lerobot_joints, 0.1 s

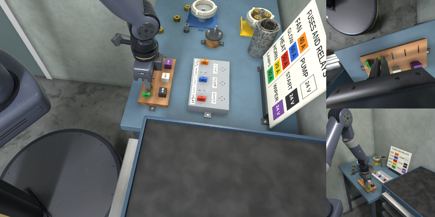R joints 33 50 99 0 31 25, 400 -224 34, -1 0 -100, 84 54 -1, 6. Torso joints 494. Base. Camera 86 -571 605, 40 37 -84, 66 -75 -1
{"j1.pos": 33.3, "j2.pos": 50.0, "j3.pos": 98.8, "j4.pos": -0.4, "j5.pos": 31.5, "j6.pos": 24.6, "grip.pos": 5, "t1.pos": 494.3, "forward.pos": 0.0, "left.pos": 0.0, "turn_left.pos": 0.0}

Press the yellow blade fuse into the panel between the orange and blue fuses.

{"j1.pos": 33.3, "j2.pos": 47.8, "j3.pos": 98.7, "j4.pos": -0.4, "j5.pos": 33.8, "j6.pos": 24.6, "grip.pos": 0, "t1.pos": 494.3, "forward.pos": 0.0, "left.pos": 0.0, "turn_left.pos": 0.0}
